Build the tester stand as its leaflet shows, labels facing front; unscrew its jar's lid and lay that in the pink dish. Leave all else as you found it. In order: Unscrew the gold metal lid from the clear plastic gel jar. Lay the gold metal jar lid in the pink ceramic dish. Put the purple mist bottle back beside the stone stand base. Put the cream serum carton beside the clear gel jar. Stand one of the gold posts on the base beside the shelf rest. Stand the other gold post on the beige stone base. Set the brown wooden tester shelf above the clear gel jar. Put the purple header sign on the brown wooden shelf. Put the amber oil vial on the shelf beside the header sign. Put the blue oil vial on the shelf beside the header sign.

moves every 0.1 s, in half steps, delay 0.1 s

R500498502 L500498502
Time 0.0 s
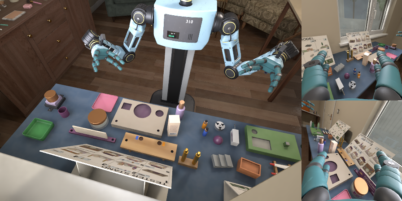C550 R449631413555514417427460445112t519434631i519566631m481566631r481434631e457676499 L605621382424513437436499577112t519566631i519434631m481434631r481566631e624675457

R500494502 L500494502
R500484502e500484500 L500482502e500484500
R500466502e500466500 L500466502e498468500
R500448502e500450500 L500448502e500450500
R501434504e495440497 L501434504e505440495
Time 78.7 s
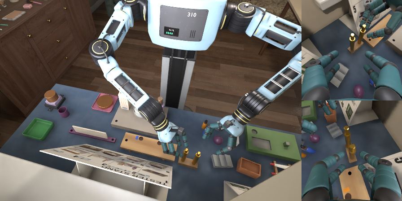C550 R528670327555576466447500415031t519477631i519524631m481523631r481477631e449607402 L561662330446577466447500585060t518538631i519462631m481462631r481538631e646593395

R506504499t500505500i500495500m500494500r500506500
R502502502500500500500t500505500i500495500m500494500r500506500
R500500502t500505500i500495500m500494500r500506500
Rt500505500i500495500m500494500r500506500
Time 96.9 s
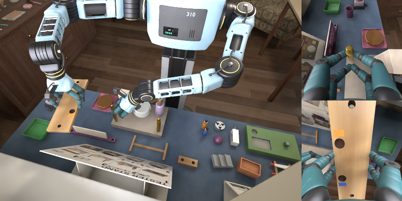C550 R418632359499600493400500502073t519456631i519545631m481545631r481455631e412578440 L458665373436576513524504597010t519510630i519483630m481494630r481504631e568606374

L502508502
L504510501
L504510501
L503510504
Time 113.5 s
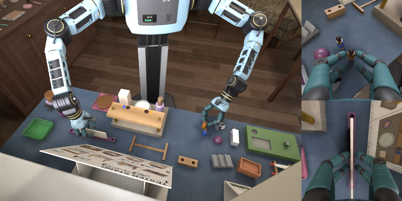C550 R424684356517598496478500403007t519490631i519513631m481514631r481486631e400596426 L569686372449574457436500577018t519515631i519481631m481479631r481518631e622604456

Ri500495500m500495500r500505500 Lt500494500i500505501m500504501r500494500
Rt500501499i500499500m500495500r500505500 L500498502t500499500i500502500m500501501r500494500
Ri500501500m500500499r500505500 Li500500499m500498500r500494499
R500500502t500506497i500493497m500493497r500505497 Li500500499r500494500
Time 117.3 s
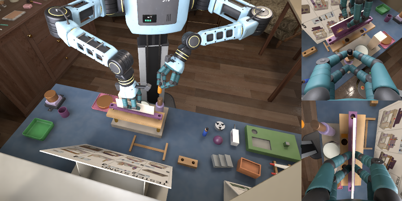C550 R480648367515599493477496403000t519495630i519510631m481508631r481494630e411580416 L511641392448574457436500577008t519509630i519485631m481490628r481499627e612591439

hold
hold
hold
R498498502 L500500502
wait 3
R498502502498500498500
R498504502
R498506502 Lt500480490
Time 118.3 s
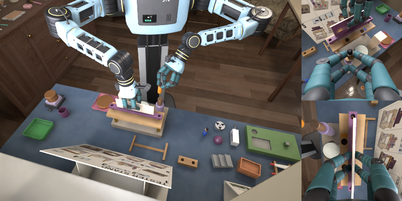C550 R480648367515599492477496403000t519495630i519510631m481508631r481494630e411580416 L511641392448574458436500577008t519509630i519485631m481490628r481499627e612591439

R498506502
R498506502t500521488i500465476
R500508502
R500508502
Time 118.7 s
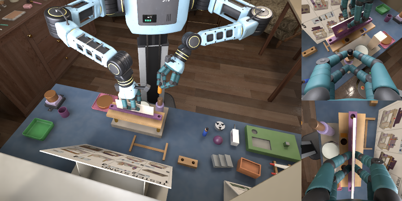C550 R480649367516598492477495403000t519495630i519510631m481508631r481494630e411581417 L511641392448574458436500577008t519509630i519485630m481490628r481499627e612591439

R500508502
R500510502
hold
hold
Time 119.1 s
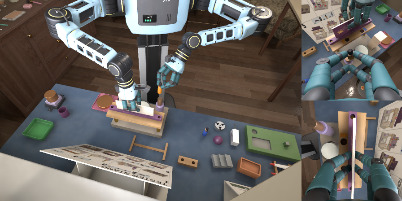C550 R480650367516598492477496403000t519495630i519509631m481508630r481494630e411582416 L511641392448574457436500577008t519509630i519485630m481490628r481499627e612591439

hold
Rt500511495i500481490m500482491r500517491
Rt500501500i500501500m500499500r500499500
R500500502t500498500i500502500m500502500r500498500
R498496502t500496500i500504500m500504500r500496500
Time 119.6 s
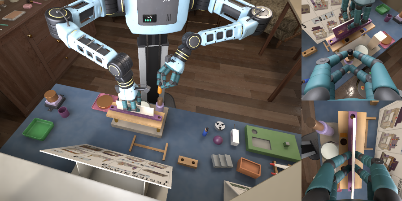C550 R480651367516598492477495403000t519494631i519510631m481509631r481493630e411582416 L511641392448574457436500577008t519509630i519485630m481490628r481499627e612591439

R494480503t500488500i500509500m500510500r500490500
R487460507t500483499i500514499m500515499r500485500 L498498500
R477434508500502498500t500487500i500508500m500509500r500489501 L488500490498498498500
R467418510500504498500t500494500 L475500476498496498500
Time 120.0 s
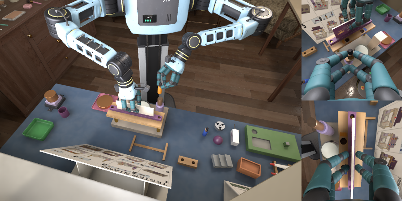C550 R479649367516598492477495403019t519483631i519519631m481518631r481484631e410581417 L511641392448574458436500577008t519509630i519485630m481490628r481499627e612591439

R454410507499510496500 L454504452495494497500
R442408503499516492500t500501500 L436506431493492497500
R425402500498524488500 L426510422493490497500
R410396499497532484500 L429516424491490498500
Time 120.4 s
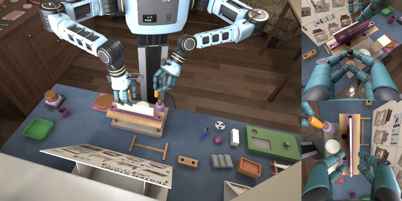C550 R473636368517598490473495404029t519477631i519522631m481522631r481478631e404577422 L506642385451575455434502575008t519509630i519485630m481490628r481499627e605592433

R398394499495536483500 L445526443
R394394500493540483500 L462536462
R392394500493542483500e448490571 L482544481
R392394498491542483500e456490567 L492544491
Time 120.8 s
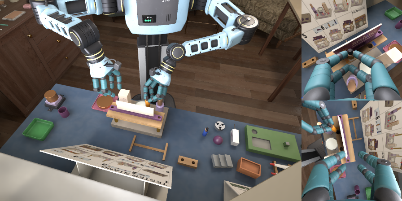C550 R458620366524596484456496410028t519478631i519522631m481522631r481478631e394575432 L496646374454574451431505573008t519509630i519485630m481490628r481499627e594594426

R392396498491542483500 L500532498498498500500
R396400497489540484500
R410416499489536486500
R431434499492528489500
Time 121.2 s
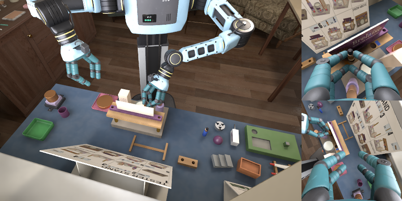C550 R442604365528592473437497423028t519478631i519522631m481522631r481478631e387574442 L495651373454574450431505572008t519509630i519485630m481490628r481499627e592598426

R459458500
R480476502
hold
hold
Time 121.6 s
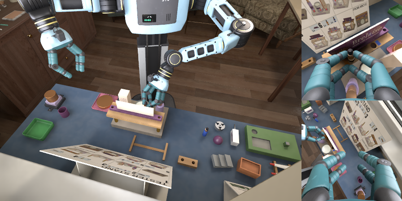C550 R433596364530590467428498431028t519478631i519522631m481522631r481478631e385574446 L495652373454573450431506572008t519509630i519485630m481490628r481499627e592598426

hold
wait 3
R505498503
hold
R505498503
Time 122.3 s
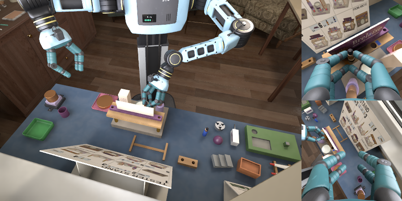C550 R432595364529590467428498431028t519478631i519522631m481522631r481478631e385574446 L495652373454573450431506572008t519509630i519485630m481490628r481499627e592598426

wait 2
L502500502500500502500
L503502504503500504500
L505504503505500503500
L503504504
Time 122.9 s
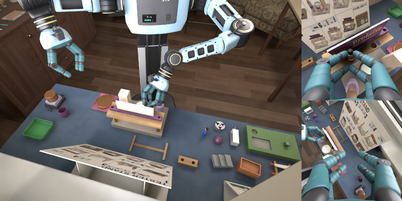C550 R433595364529590467428498431028t519478631i519522631m481522631r481478631e385574446 L495652373454573450431505572008t519509630i519485630m481490628r481499627e592598426

L503506504
L502506502i501535477
L502508502
L502510502
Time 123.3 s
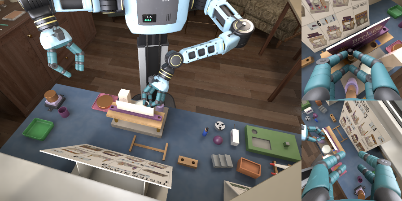C550 R433595364529590467428498431028t519478631i519522631m481522631r481478631e385574446 L496653373453574452431503572008t519509630i519485630m481490628r481499627e592598426

L503510504
L503512504
hold
L502506502
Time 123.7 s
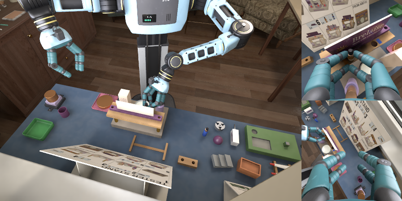C550 R433595364529590467428498431028t519478631i519522631m481522631r481478631e385574446 L496655373453574452431503572008t519510631i519486630m481490628r481499627e592599426

hold
hold
L500500502t499484492i501527485m500520489r500482488
Lt500494498i500510496m500507497r500494497
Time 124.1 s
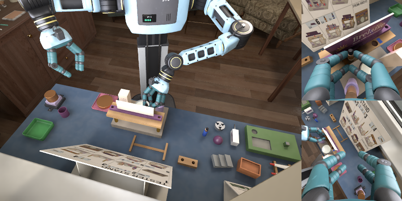C550 R433595364529590467428498431028t519478631i519522631m481522631r481478631e385574446 L496655373453574451431503572008t519510631i519486630m481490628r481499627e592600426

L500498502t500501500i500499500m500499500r500501500
L502494502t500503500i500497500m500497500r500503500
L507482507t500505500i500496500m500495500r500505500
L512466512t500511500i500491500m500493501r500515502
